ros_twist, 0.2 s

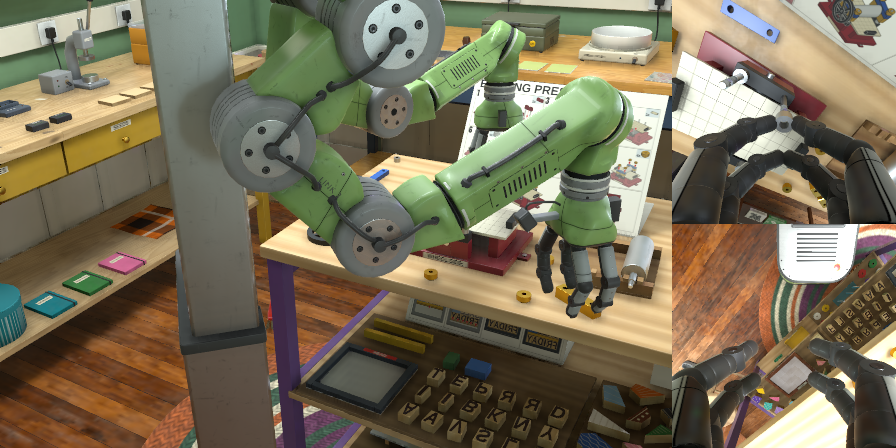R 346 -188 184, 0 0 -100, -3 100 0, 48, tips 18 -32 146, 18 32 147, -18 32 146, -18 -32 147. L 463 333 149, -3 -9 -100, 97 -24 0, 11, tips 19 13 146, 18 -14 146, -18 -6 143, -18 6 143. Base. Camera -131 -965 715, 18 88 -43, 98 -21 -4

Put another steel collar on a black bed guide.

right_twist: {linear: {x: 0.000, y: 0.000, z: 0.000}, angular: {x: 0.00, y: 0.00, z: 0.00}}
right_gripper: {position: 0.048}
right_thumb: {thumb_x: 0.000, thumb_y: 0.000, thumb_z: 0.000}
right_index: {index_x: 0.000, index_y: 0.000, index_z: 0.000}
right_middle: {middle_x: 0.000, middle_y: 0.000, middle_z: 0.000}
right_ring: {ring_x: 0.000, ring_y: 0.000, ring_z: 0.000}
left_twist: {linear: {x: 0.000, y: 0.002, z: -0.025}, angular: {x: 0.00, y: 0.00, z: 0.00}}
left_gripper: {position: 0.000}
left_thumb: {thumb_x: 0.000, thumb_y: 0.000, thumb_z: 0.000}
left_index: {index_x: 0.000, index_y: 0.000, index_z: 0.000}
left_middle: {middle_x: 0.000, middle_y: 0.000, middle_z: 0.000}
left_ring: {ring_x: 0.000, ring_y: 0.000, ring_z: 0.000}
cmd_vel: {linear: {x: 0.000, y: 0.000}, angular: {z: 0.00}}
